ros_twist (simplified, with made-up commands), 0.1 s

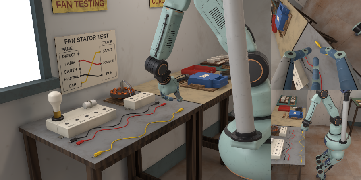R 336 -62 94, 10 -68 -73, -10 72 -69, 28, tips 0 -22 147, 19 11 147, -19 11 147. Base. Camera -407 1021 517, 65 -71 -28, -74 -67 -5

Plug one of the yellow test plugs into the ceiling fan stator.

twist: {linear: {x: -0.003, y: -0.023, z: -0.053}, angular: {x: -0.01, y: 0.00, z: 0.15}}
gripper: {position: 0.028}
thumb: {thumb_x: 0.000, thumb_y: 0.000, thumb_z: 0.000}
index: {index_x: 0.000, index_y: 0.000, index_z: 0.000}
middle: {middle_x: 0.000, middle_y: 0.000, middle_z: 0.000}
cmd_vel: {linear: {x: 0.000, y: 0.000}, angular: {z: 0.00}}
